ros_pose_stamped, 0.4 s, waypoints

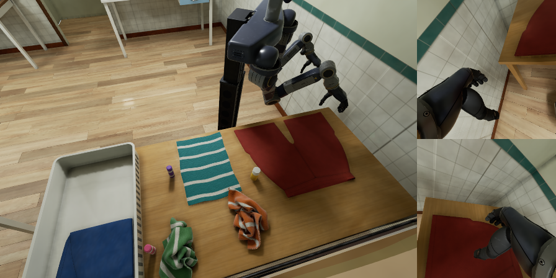R 459 8 1007, -1 -1 -100, 100 8 -1, 80, tips 15 -1 124, 21 94 126, 4 95 125, -12 95 122, -28 96 107. L 320 348 962, -1 0 -100, -99 11 1, 81, tips 15 1 124, 21 -94 126, 4 -95 125, -12 -95 122, -28 -96 107. Base. Camera 172 -966 1733, -26 54 -80, 91 42 -1
right_pose: {position: {x: 0.4585, y: 0.0084, z: 1.0069}, orientation: {x: 0.677, y: 0.736, z: -0.004, w: 0.000}}
right_gripper: {position: 0.0803}
right_thumb: {thumb_x: 0.0152, thumb_y: -0.0009, thumb_z: 0.1244}
right_index: {index_x: 0.0210, index_y: 0.0936, index_z: 0.1256}
right_middle: {middle_x: 0.0040, middle_y: 0.0951, middle_z: 0.1253}
right_ring: {ring_x: -0.0125, ring_y: 0.0954, ring_z: 0.1217}
right_little: {little_x: -0.0281, little_y: 0.0959, little_z: 0.1066}
left_pose: {position: {x: 0.3202, y: 0.3481, z: 0.9619}, orientation: {x: 0.667, y: -0.745, z: -0.001, w: 0.003}}
left_gripper: {position: 0.0807}
left_thumb: {thumb_x: 0.0152, thumb_y: 0.0014, thumb_z: 0.1244}
left_index: {index_x: 0.0210, index_y: -0.0937, index_z: 0.1255}
left_middle: {middle_x: 0.0040, middle_y: -0.0950, middle_z: 0.1253}
left_ring: {ring_x: -0.0125, ring_y: -0.0954, ring_z: 0.1216}
left_little: {little_x: -0.0279, little_y: -0.0960, little_z: 0.1066}
base: {forward: 0.0000, left: 0.0000, turn_left: 0.000}

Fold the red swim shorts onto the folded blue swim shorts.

right_pose: {position: {x: 0.5082, y: -0.0662, z: 0.9962}, orientation: {x: 0.626, y: 0.779, z: -0.004, w: 0.000}}
right_gripper: {position: 0.0650}
right_thumb: {thumb_x: 0.0151, thumb_y: 0.0107, thumb_z: 0.1246}
right_index: {index_x: 0.0210, index_y: 0.0872, index_z: 0.1256}
right_middle: {middle_x: 0.0040, middle_y: 0.0884, middle_z: 0.1253}
right_ring: {ring_x: -0.0124, ring_y: 0.0879, ring_z: 0.1217}
right_little: {little_x: -0.0271, little_y: 0.0909, little_z: 0.1086}
left_pose: {position: {x: 0.3554, y: 0.2986, z: 0.9551}, orientation: {x: 0.604, y: -0.797, z: -0.002, w: 0.002}}
left_gripper: {position: 0.0652}
left_thumb: {thumb_x: 0.0152, thumb_y: -0.0104, thumb_z: 0.1246}
left_index: {index_x: 0.0210, index_y: -0.0873, index_z: 0.1256}
left_middle: {middle_x: 0.0041, middle_y: -0.0883, middle_z: 0.1253}
left_ring: {ring_x: -0.0125, ring_y: -0.0877, ring_z: 0.1216}
left_little: {little_x: -0.0279, little_y: -0.0910, little_z: 0.1086}
base: {forward: -0.0001, left: -0.0001, turn_left: 0.000}
